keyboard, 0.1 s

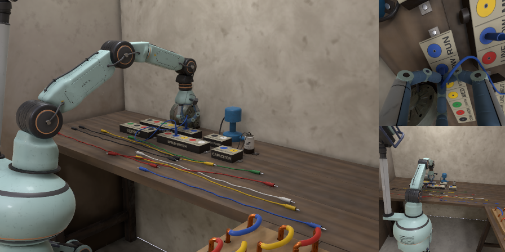R -18 499 1872, 1 100 1, -100 1 4, 4, tips 0 -10 131, 9 6 131, -8 4 130. Base. Camera 560, 0 26 96, 100 1 0

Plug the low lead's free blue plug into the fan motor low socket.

> r3 x4
